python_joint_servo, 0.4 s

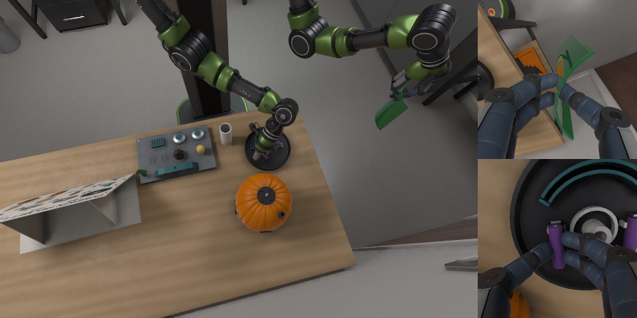R joints -47 32 52 -38 -95 -73, 503 136 44, 0 0 -100, -52 86 0, 8, tips 0 -13 145, 12 12 146, -12 13 147. L joints 34 26 107 -15 -98 -161, 504 540 298, -2 -4 -100, 50 86 -5, 0, tips 0 7 146, 12 -7 146, -12 -7 146. Torso joints 701. Base. Camera 840 -44 959, -35 9 -93, 23 97 1
right.servo_j([-0.824, 0.555, 0.904, -0.669, -1.658, -1.282])
right.gripper.move(0.008)
right.move_thumb(0.000, -0.013, 0.145)
right.move_index(0.012, 0.012, 0.146)
right.move_middle(-0.012, 0.013, 0.147)
left.servo_j([0.598, 0.446, 1.874, -0.265, -1.713, -2.813])
left.gripper.move(0.000)
left.move_thumb(0.000, 0.007, 0.146)
left.move_index(0.012, -0.007, 0.146)
left.move_middle(-0.012, -0.007, 0.146)
torso.move(0.701)
base.move(0.000, 0.000, 0.000)

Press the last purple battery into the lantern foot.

right.servo_j([-0.826, 0.557, 0.895, -0.672, -1.655, -1.276])
right.gripper.move(0.014)
right.move_thumb(0.000, -0.016, 0.145)
right.move_index(0.012, 0.017, 0.146)
right.move_middle(-0.012, 0.017, 0.147)
left.servo_j([0.598, 0.447, 1.874, -0.265, -1.713, -2.814])
left.move_thumb(0.000, 0.000, 0.142)
left.move_index(0.012, 0.000, 0.143)
left.move_middle(-0.012, -0.001, 0.144)
